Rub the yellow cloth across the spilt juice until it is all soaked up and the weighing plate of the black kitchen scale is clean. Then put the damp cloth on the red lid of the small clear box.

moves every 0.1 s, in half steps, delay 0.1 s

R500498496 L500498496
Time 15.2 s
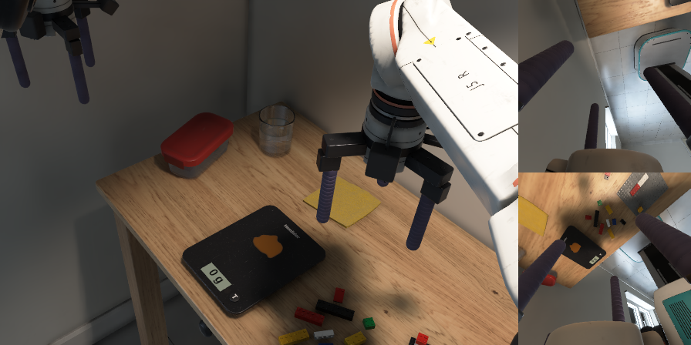C541 R542626372500600500561500421116e544557274 L425625444500600500562500421116e448535352

L510502497
L526508498500500500492
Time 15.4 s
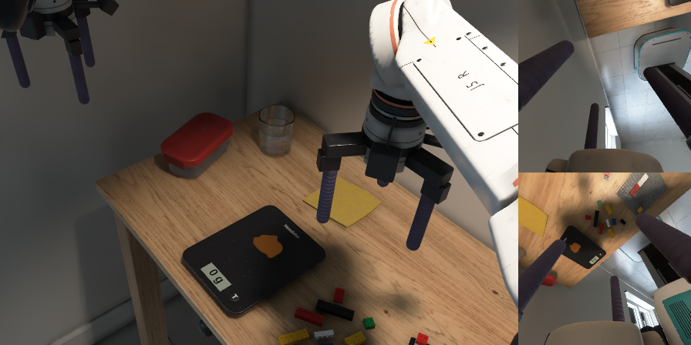C541 R542626372500600500561500421116e544557274 L426625444500600500562500421116e449535352

L548516499
L572526499500500500489
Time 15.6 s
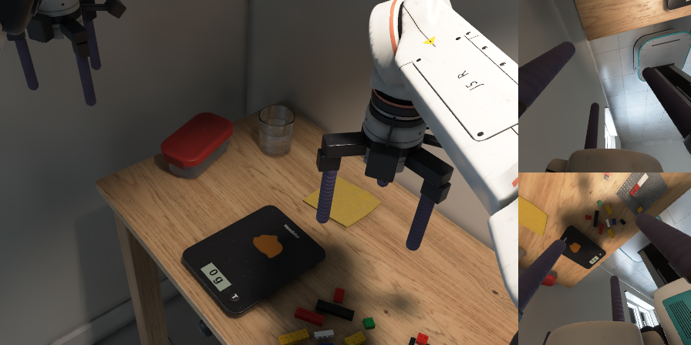C541 R542626372500600500561500421116e544557274 L431627444500600500562500421108e451536352

L590534500e542526501
L596538502502500500494e546530501
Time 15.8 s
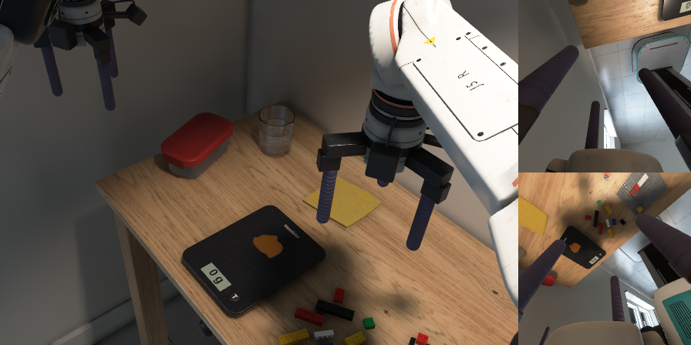C541 R542626372500600500561500421116e544557274 L441631444500600499562500421101e455539351

L598538502e526518504
L598538500500500498493e509510511
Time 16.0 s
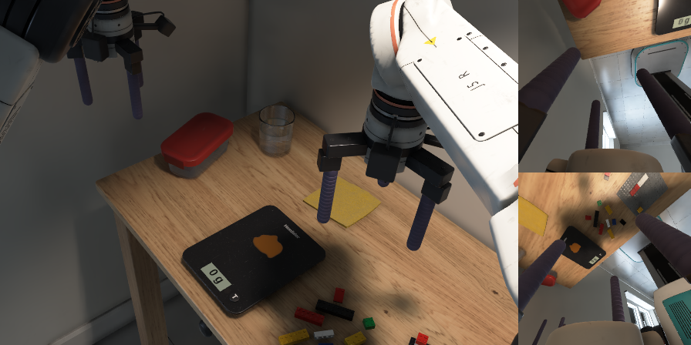C541 R542626372500600500561500421116e544557274 L449635445499600500562500421095e458540351

L598538500e497504522
R498498498 L598538502500500498494e504510524
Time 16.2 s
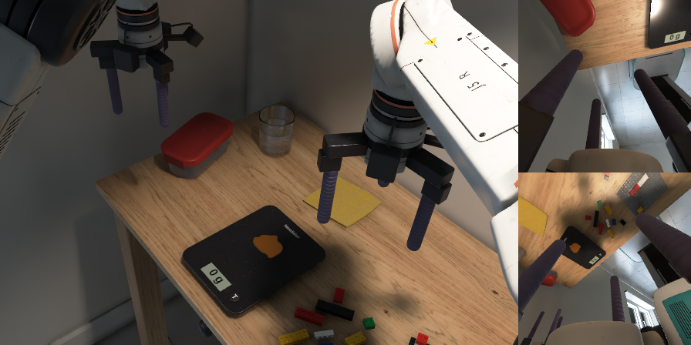C541 R542626372500600500561500421116e544557274 L463640445499600499562500421088e458541353

L598538504e510514527
L600540502502500498494e516520529
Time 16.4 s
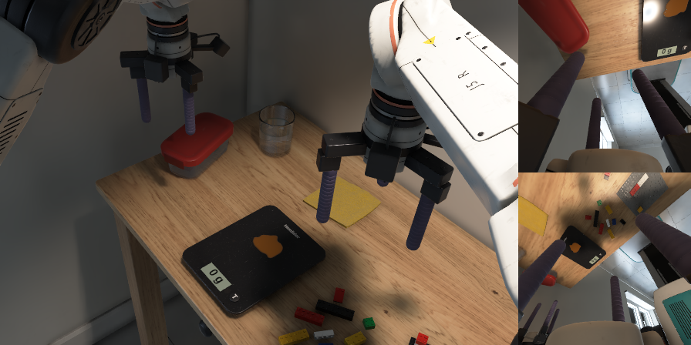C541 R542626372500600500561500421116e544557274 L471644445499600499562500421082e459542354

L600538502e516522533
L600538502502500500493e520530535
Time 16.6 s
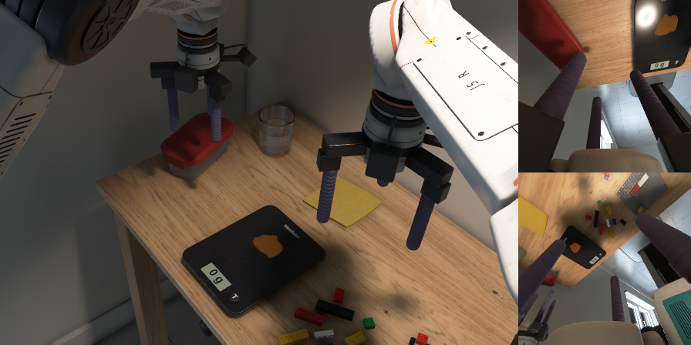C541 R542626372500600500561500421116e544557274 L486650446500600500562500421076e461545359

L598538502e532540532
L598538502500500498494e540550527
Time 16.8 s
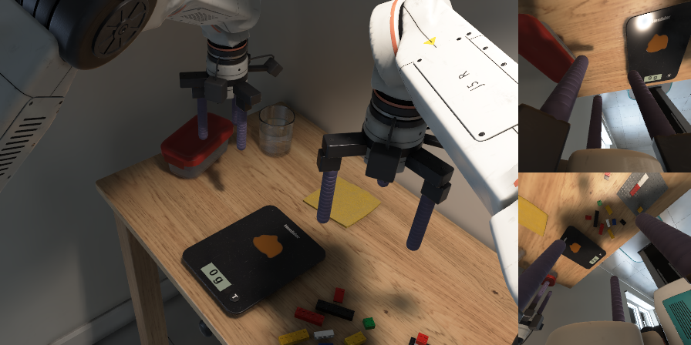C541 R542626372500600500561500421116e544557274 L497654446499600500562501421069e465549362

L598538502e544556527
L598538502502500498494e544560527
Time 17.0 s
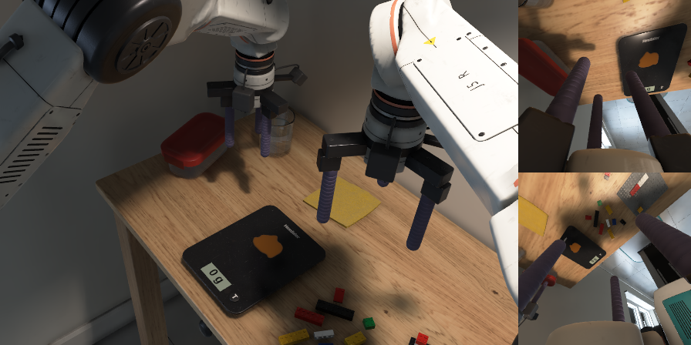C541 R542626372500600500561500421116e544557274 L508659446499600499562500421063e470555364

L598538502e540564527
L598538502502502498493e538570534
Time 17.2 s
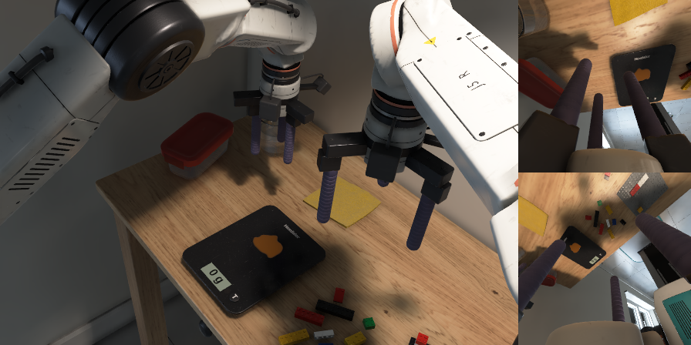C541 R542626372500600500561500421116e544557274 L519663446499600500562500422057e474561367

L598540502e536576536
L596544502500500498500e535586538
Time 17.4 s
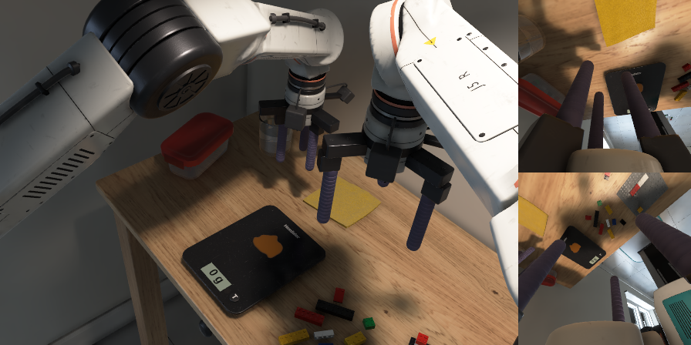C541 R542626372500600500561500421116e544557274 L531668447499600500561500421050e478569370

L588550502
L578552503
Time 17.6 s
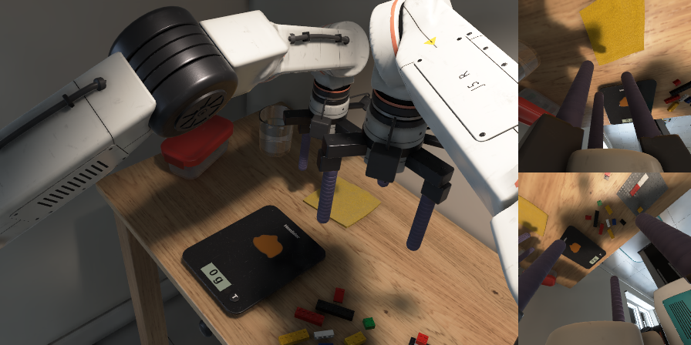C541 R542626372500600500561500421116e544557274 L541674447499600499562500421050e481579374

L560546502
L540534501
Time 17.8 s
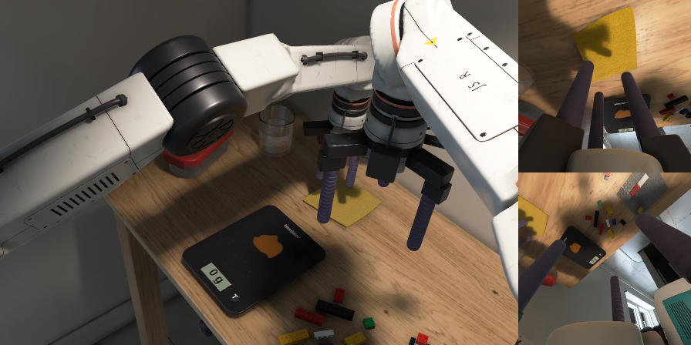C541 R542626372500600500561500421116e544557273 L548679447499600499562500421050e483588378

L520520501
L506508500
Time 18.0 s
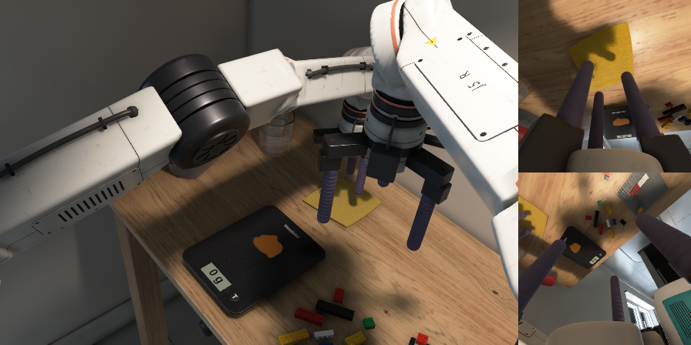C541 R542626372500600500561500421116e544557273 L551682447499600499562500421050e483593380

hold
hold
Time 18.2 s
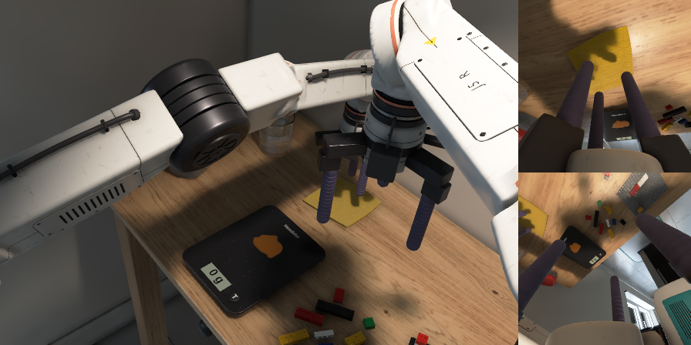C541 R542626372500600500561500421116e544557273 L551682447500600500562500421050e483593380

hold
hold
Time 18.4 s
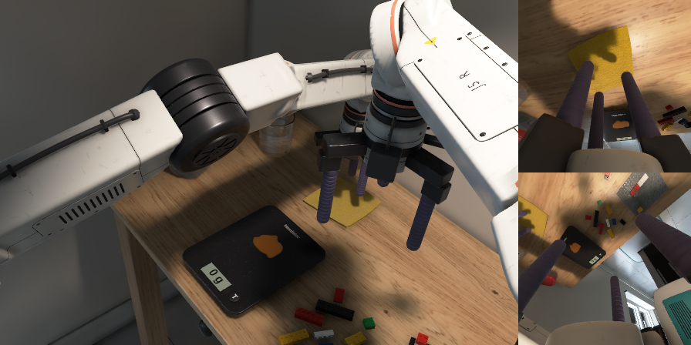C541 R542626372500600500561500421116e544557273 L551682447500600500562500421050e483593380

hold
L496496496
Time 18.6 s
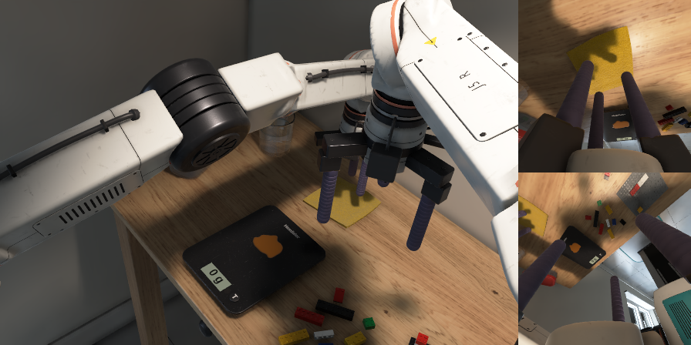C541 R542626372500600500561500421116e544557273 L552682447500600500562500421050e483593380

L496494494
hold
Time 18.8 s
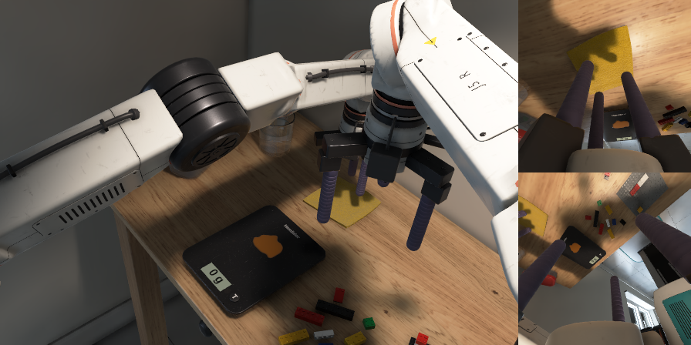C541 R542626372500600500561500421116e544557273 L551682447500600500562500421050e483592379

hold
L498498498
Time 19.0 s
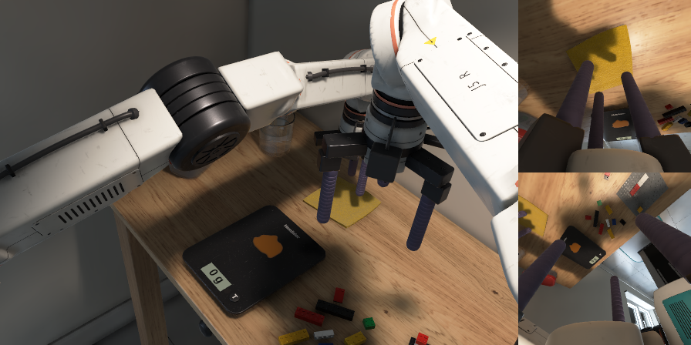C541 R542626372500600500561500421116e544557273 L551682447500600500562500421050e483592379

L498500498
L496512498
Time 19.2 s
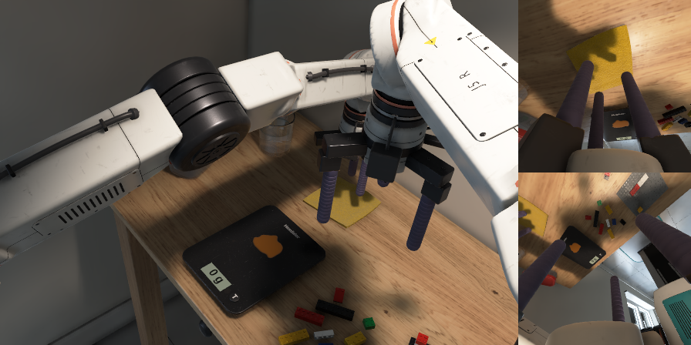C541 R542626372500600500561500421116e544557273 L551682447500600500562500421050e483592379

L494526498
L494538496
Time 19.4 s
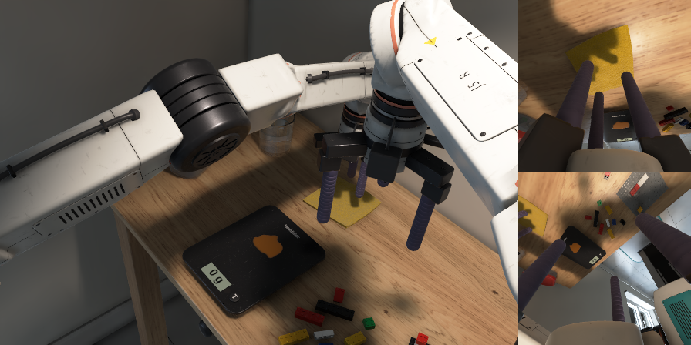C541 R542626372500600500561500421116e544557274 L551685447500600500562500421050e484593380

L496542496
L498532496
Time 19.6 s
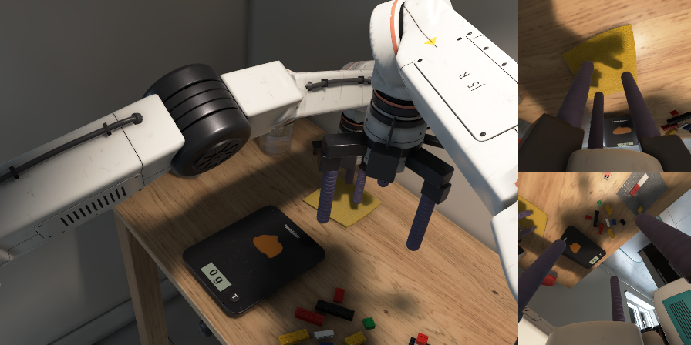C541 R542626372500600500561500421116e544557274 L551689447500600499562500421050e484594380

L498520498502500500489
L496508496
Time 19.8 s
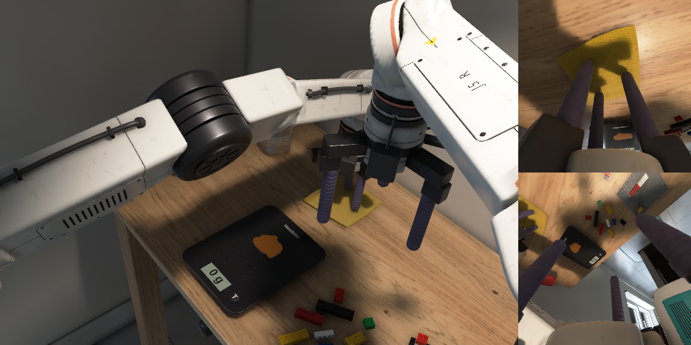C541 R542626372500600500561500421116e544557274 L551693447500600500562500421048e484597380

L496500496500500500490
L496500496500500500490
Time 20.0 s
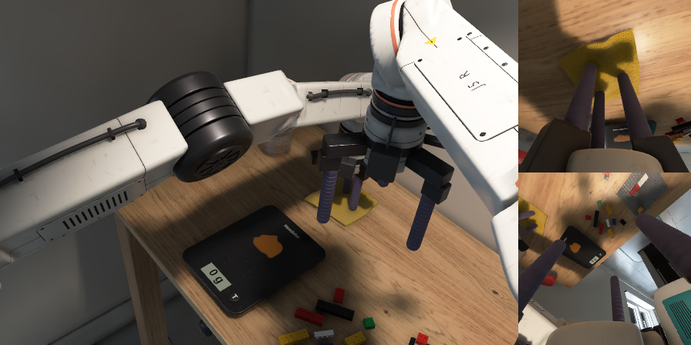C541 R542626372500600500561500421116e544557273 L550693447500600500562500421038e484597380

L496500496500500500490
L496498496500500500490
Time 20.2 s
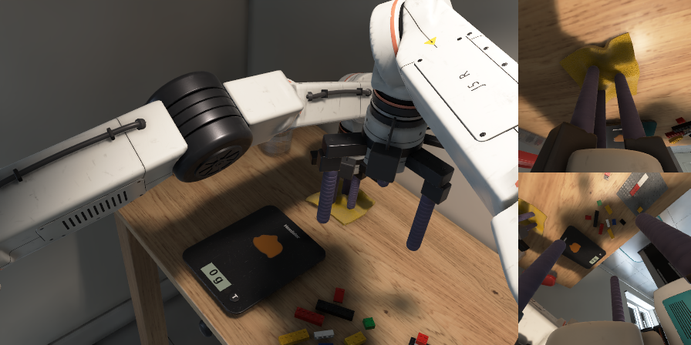C541 R542626372500600500561500421116e544557273 L550693447500600500562500421028e484597380

L494500494500500500490
L494500494500500500490
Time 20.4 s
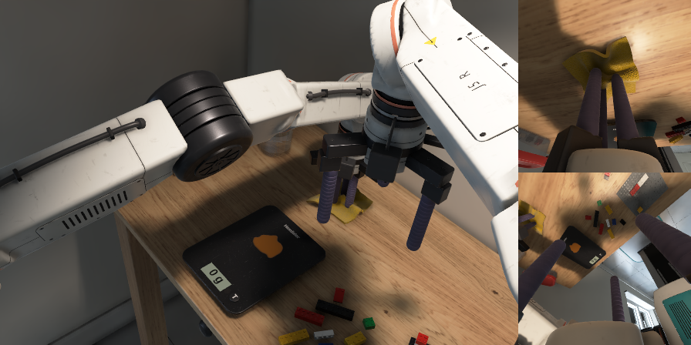C541 R542626372500600500561500421116e544557274 L550693446500600500562500421019e484596379

L496498496500500500491
L498498496500500500494
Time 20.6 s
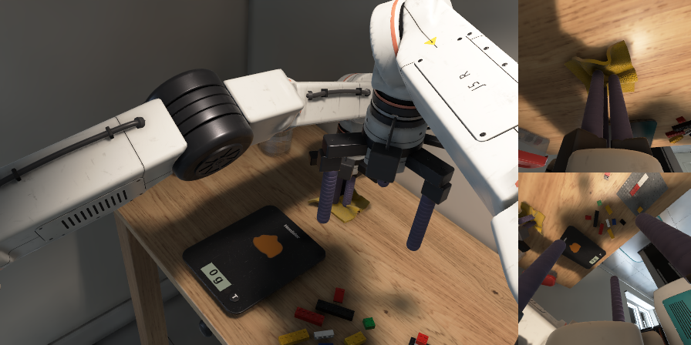C541 R542626372500600500561500421116e544557274 L550693446500600500562500421011e485596379

L498500496500500500495
L498500496500500500495
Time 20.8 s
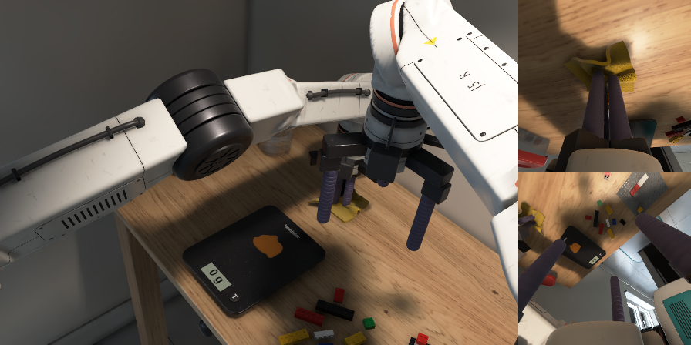C541 R542626372500600500561500421116e544557274 L550693446500600500562500421009e485596379

L498498498500500500495
L498500498500500500495
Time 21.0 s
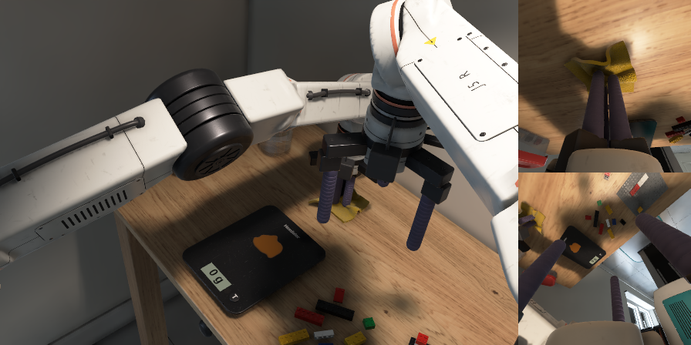C541 R542626372500600500561500421116e544557274 L550693446500600500562500421009e484596379

hold
hold
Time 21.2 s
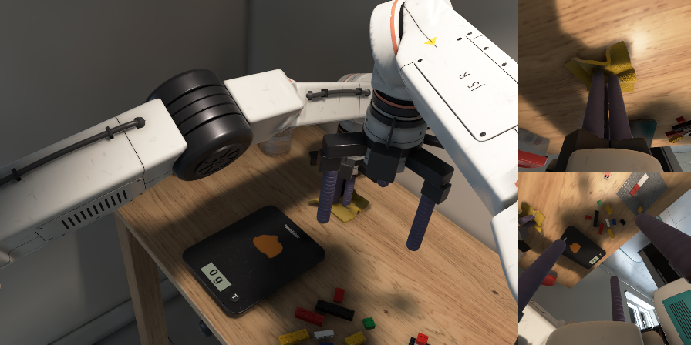C541 R542626372500600500561500421116e544557274 L550693446500600500562500421009e485596379

hold
hold
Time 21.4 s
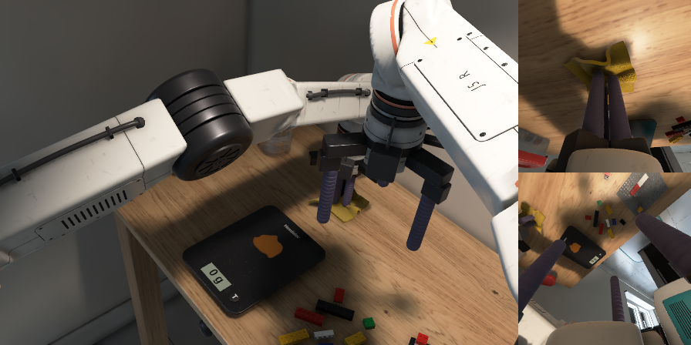C541 R542626372500600500561500421116e544557274 L550693446500600500562500421009e485596379

L496484496
L492466495
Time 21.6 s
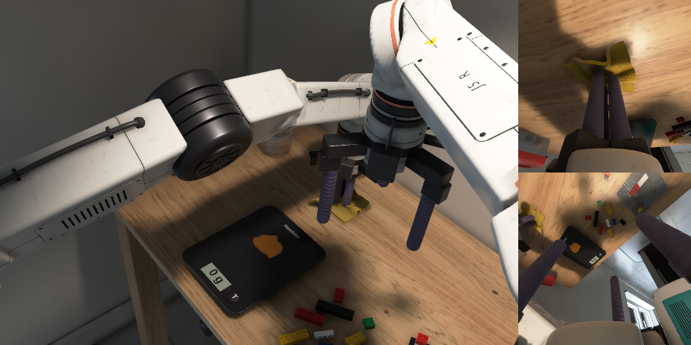C541 R542626372500600500561500421116e544557274 L549692446500600500562500421009e484595379

L488440493e497468486
L481422487
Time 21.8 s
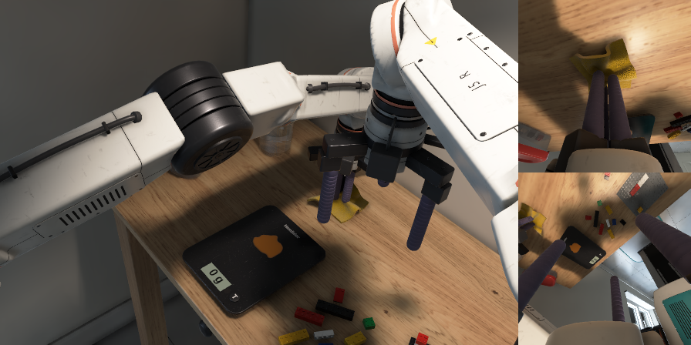C541 R542626372500600500561500421116e544557274 L548687446500600500562500421009e484590377

L467426478
L450442473
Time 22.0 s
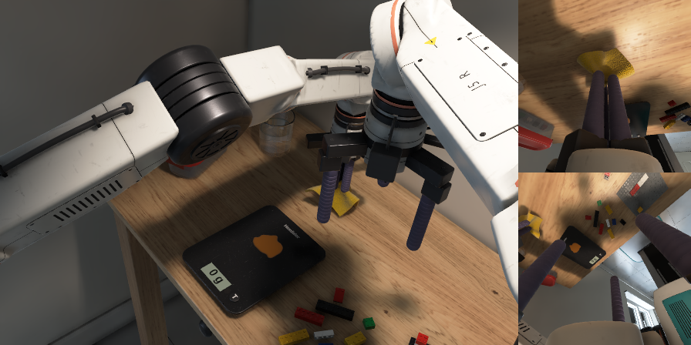C541 R542626372500600500561500421116e544557273 L545678444500600500562500421009e483581373

L438462468
L430484464e472434476
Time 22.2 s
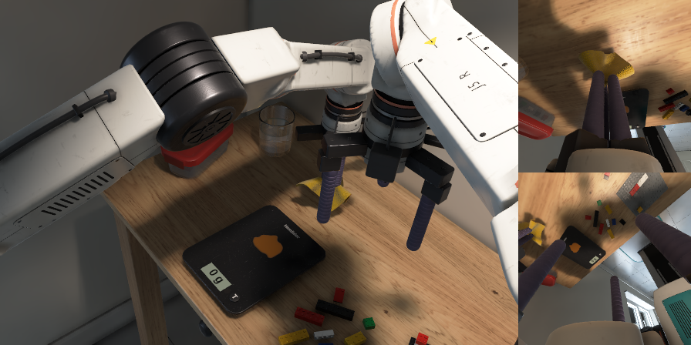C541 R542626372500600500561500421116e544557274 L538674441500600500562500421009e481573368

L423498459e459432493
L417502455e452432497
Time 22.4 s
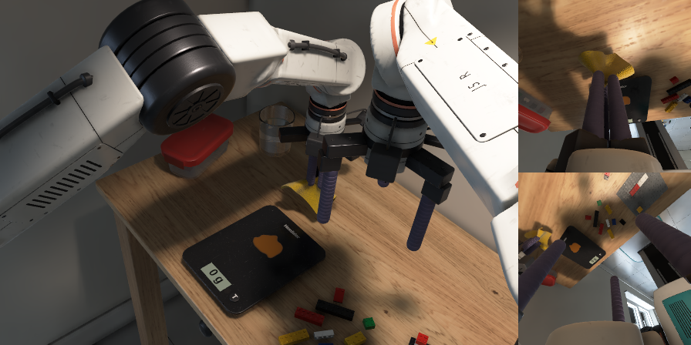C541 R542626372500600500561500421116e544557274 L530674436500600500562500421009e476564366

L413504454e459440487
L417504453
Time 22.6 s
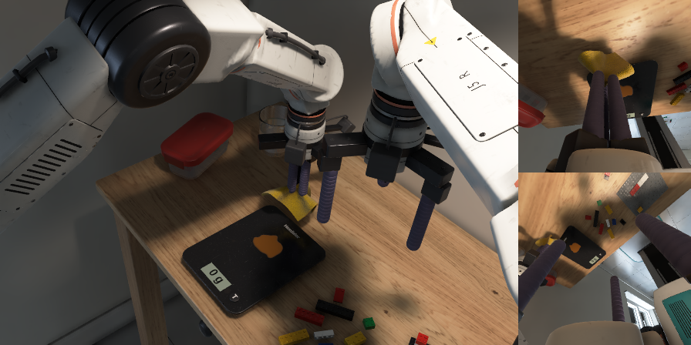C541 R542626372500600500561500421116e544557274 L520675431501600500562500421009e471556364

L425504459
L444504470
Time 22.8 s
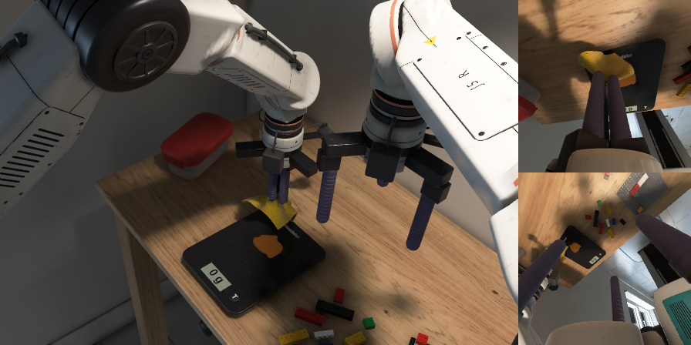C541 R542626372500600500561500421116e544557274 L512675427500600500562500421009e468551361

L465502480
L483498491
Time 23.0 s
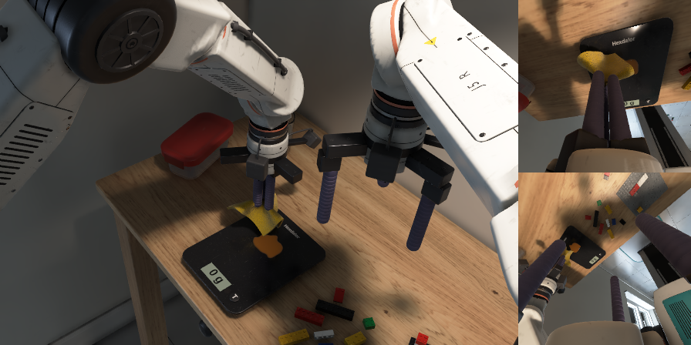C541 R542626372500600500561500421116e544557274 L508676425500600500562500421009e466549360

L494498496
hold
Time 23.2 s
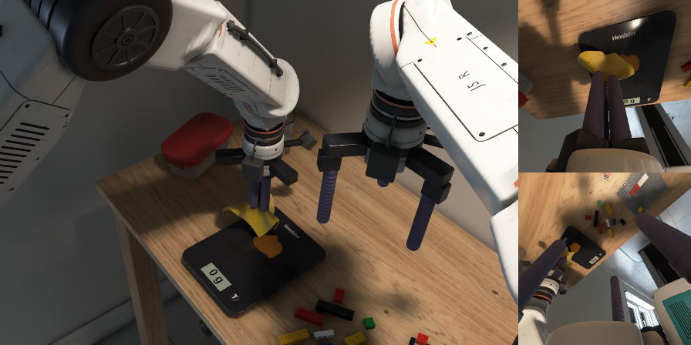C541 R542626372500600500561500421116e544557274 L507676424500600500562500421009e466549360

hold
hold
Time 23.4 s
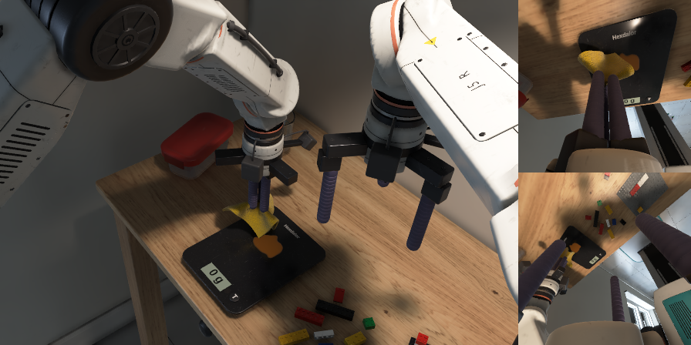C541 R542626372500600500561500421116e544557274 L507676424500600500562500421009e466549360

hold
hold
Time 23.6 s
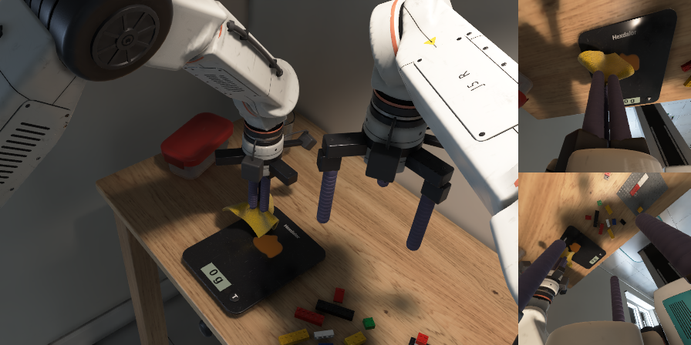C541 R542626372500600500561500421116e544557274 L507676424500600500562500421009e466549360

L500512494
L497528490
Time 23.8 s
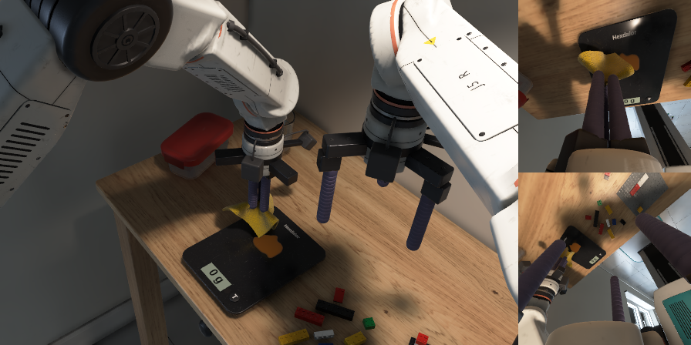C541 R542626372500600500561500421116e544557274 L507677424500600500562500421009e466549360

L495542486
L495546486
